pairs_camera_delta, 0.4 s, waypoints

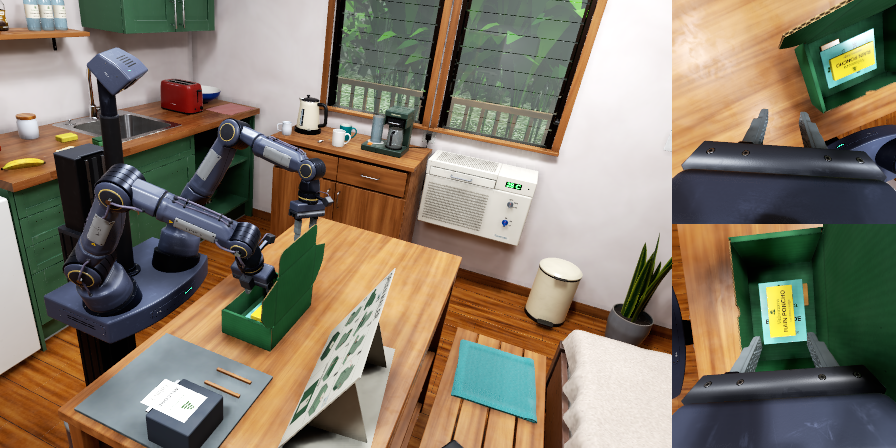R -212 194 1313, 6 69 72, 91 26 -32, 65. L -103 43 1520, -13 95 29, -76 10 -64, 44. Base. Camera 899, 10 -89 -44

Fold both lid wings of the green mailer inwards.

R: position x=-6 y=-42 z=-127 rotation rx=-10.0 ry=-2.8 rz=+3.6 grip=-22 | L: position x=+12 y=-16 z=-44 rotation rx=-1.4 ry=+23.5 rz=+8.3 | base forward=+0 left=+0 turn_left=+0.0
